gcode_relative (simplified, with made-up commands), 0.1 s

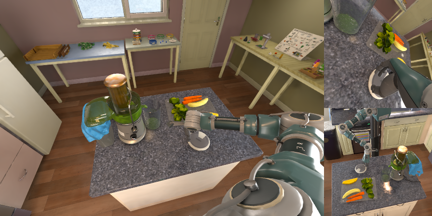R 417 -369 83, -25 -1 -97, 83 -51 -21, 32, tips 15 23 125, 24 70 126, 6 70 125, -10 40 66, -21 40 59. Base. Head -28 45. Camera 124 -45 723, 62 -33 -71, -47 -88 0

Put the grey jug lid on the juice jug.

G91 G1 X-2.4 Y-7.4 Z-0.8 A-0.3 B-1.4 C-4.0 S31.3
